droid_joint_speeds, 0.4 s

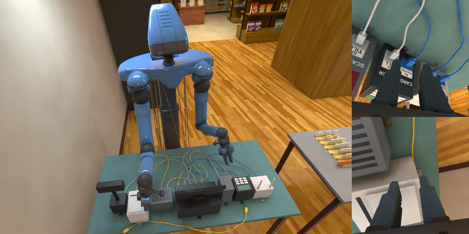R joints 6 36 83 -7 -114 89, 632 -302 167, 7 -12 -99, 99 -13 9, 28. L joints 7 -3 129 -5 -99 8, 477 286 139, 46 14 -88, -30 95 0, 28. Torso joints 695. Base. Camera 1126 -208 1195, -75 16 -64, 25 97 -5

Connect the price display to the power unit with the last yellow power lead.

[-0.08, 0.21, -0.86, 0.04, 0.44, 0.16, 0.70, 0.00, -0.02, -0.02, 0.00, 0.04, 0.01, 0.70, 0.000, 0.000, 0.000, 0.000]
